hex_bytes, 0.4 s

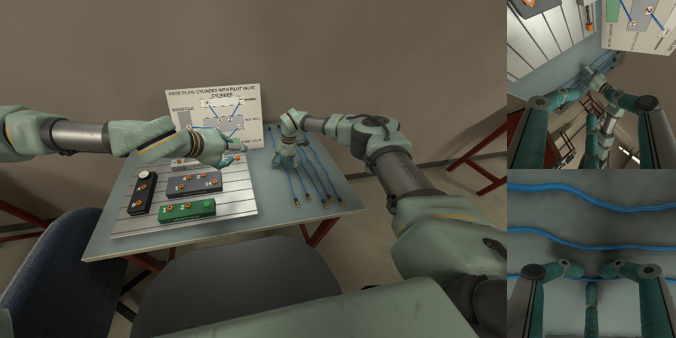R 142 587 549, 0 100 0, -29 0 -96, 25, tips 0 -21 133, 18 10 132, -18 10 132. L -59 346 384, 49 64 59, -46 -39 80, 44, tips 0 30 147, 26 -15 147, -26 -15 147. Base. Head -10 48. Camera 586, 0 75 67, 100 0 0

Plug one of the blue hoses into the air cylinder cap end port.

800802807800800800E2F8008427FD7CA7E58018397DD7FE800800800800800800AF9800800800800800800800800800800800800800800
